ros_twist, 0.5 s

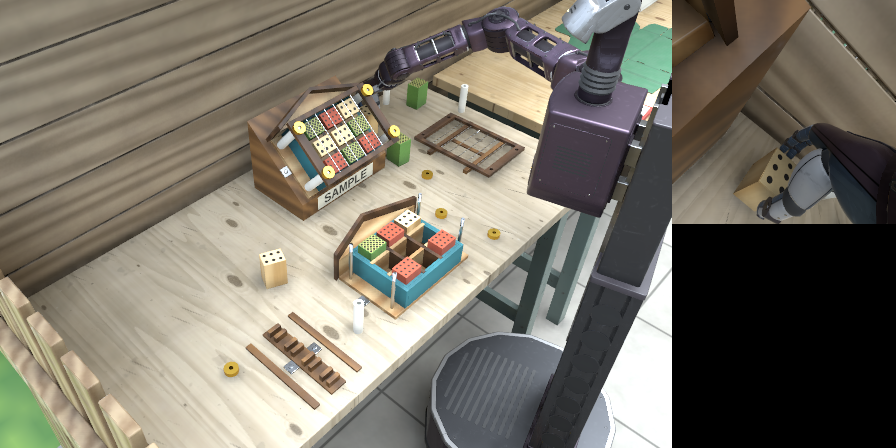R 642 -237 74, -1 0 -100, 94 -33 -1, 60, tips 12 3 105, 20 76 106, 5 75 106, -8 33 55, -18 33 49. Base. Camera -62 1165 1076, 37 -64 -67, -87 -50 0

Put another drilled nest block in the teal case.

twist: {linear: {x: -0.001, y: 0.001, z: -0.004}, angular: {x: 0.00, y: 0.00, z: 0.00}}
gripper: {position: 0.047}
thumb: {thumb_x: 0.000, thumb_y: 0.006, thumb_z: 0.000}
index: {index_x: 0.000, index_y: -0.010, index_z: 0.000}
middle: {middle_x: 0.000, middle_y: -0.013, middle_z: 0.000}
ring: {ring_x: 0.000, ring_y: 0.000, ring_z: 0.000}
little: {little_x: 0.000, little_y: 0.000, little_z: 0.000}
cmd_vel: {linear: {x: 0.000, y: 0.000}, angular: {z: 0.000}}
